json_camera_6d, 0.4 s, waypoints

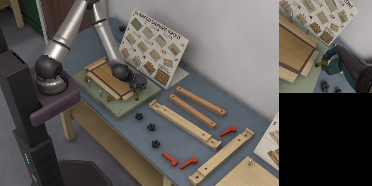R -14 -16 1902, 0 71 71, 75 -47 47, 11, tips 15 32 124, 25 57 126, 7 60 125, -10 43 56, -22 42 51. Base. Camera 1440, 0 -70 -71
{"arm": {"position": [-0.014, -0.016, 1.902], "rotation": [-0.665, -0.527, 0.528, 0.746, -0.471, 0.470], "gripper": 0.011, "thumb": [0.015, 0.032, 0.124], "index": [0.025, 0.057, 0.126], "middle": [0.007, 0.060, 0.125], "ring": [-0.010, 0.043, 0.056], "little": [-0.022, 0.042, 0.051]}, "base": [0.000, 0.000, 0.000]}

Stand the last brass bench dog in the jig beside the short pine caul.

{"arm": {"position": [-0.013, -0.011, 1.905], "rotation": [-0.662, -0.529, 0.531, 0.749, -0.470, 0.467], "gripper": 0.000, "thumb": [0.018, 0.051, 0.118], "index": [0.022, 0.048, 0.122], "middle": [0.006, 0.052, 0.121], "ring": [-0.010, 0.043, 0.055], "little": [-0.021, 0.041, 0.052]}, "base": [0.000, 0.000, 0.000]}
